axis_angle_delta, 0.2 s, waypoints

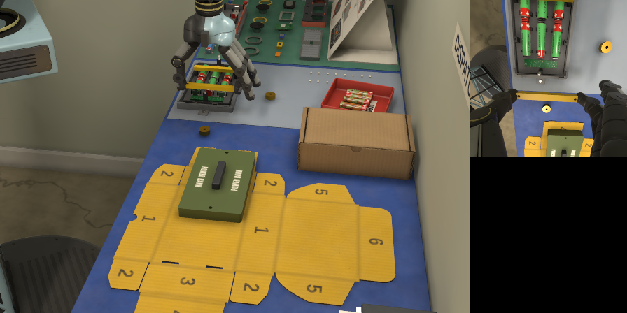R 512 -116 908, 0 -1 -100, 84 -54 0, 109, tips 0 -70 176, 30 101 174, 0 62 178, -30 95 176. Base. Camera 18 -1348 1610, 34 75 -57, 91 -41 0

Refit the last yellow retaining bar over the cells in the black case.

position: 2.4 6.2 0.0; rotation: 0.86 -0.46 0.23 0.4; gripper: 9.4; thumb: 0.0 1.6 0.1; index: 0.0 -0.1 0.0; middle: 0.0 -2.3 -0.1; ring: 0.0 0.0 0.0
base: 0.0 0.0 0.0
